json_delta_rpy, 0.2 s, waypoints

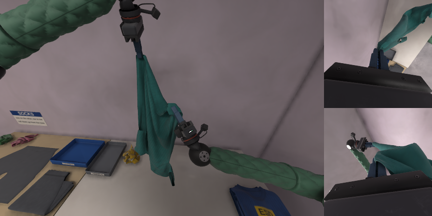R 575 0 717, 48 53 69, 78 11 -62, 3. L 674 160 931, 48 0 -88, -88 1 -48, 4. Base. Head 6 26. Camera 156 10 929, 89 9 -44, 10 -99 0

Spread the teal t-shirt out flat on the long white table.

{"right": {"position": {"x": 5.1, "y": 12.6, "z": 7.9}, "rotation": {"roll": 0.4, "pitch": 4.1, "yaw": 9.5}, "grip": 0.00}, "left": {"position": {"x": -0.2, "y": -0.2, "z": 0.4}, "rotation": {"roll": 0.0, "pitch": 0.1, "yaw": 0.0}, "grip": 0.00}}
